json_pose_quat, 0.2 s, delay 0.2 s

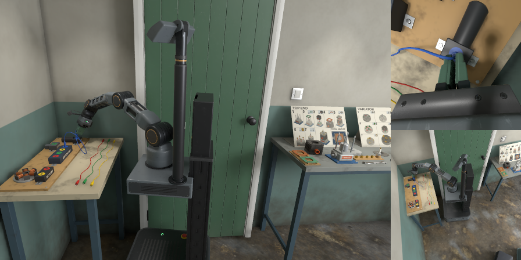R 639 -262 78, 35 36 -87, 71 -70 0, 5. Base. Camera -180 1186 631, 4 -95 -32, -100 -6 5
{"arm": {"position": [0.639, -0.262, 0.078], "rotation": [0.101, -0.891, -0.373, -0.237], "gripper": 0.005}, "base": [0.000, 0.000, 0.000]}

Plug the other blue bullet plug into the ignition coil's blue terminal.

{"arm": {"position": [0.639, -0.262, 0.082], "rotation": [0.100, -0.891, -0.374, -0.236], "gripper": 0.000}}
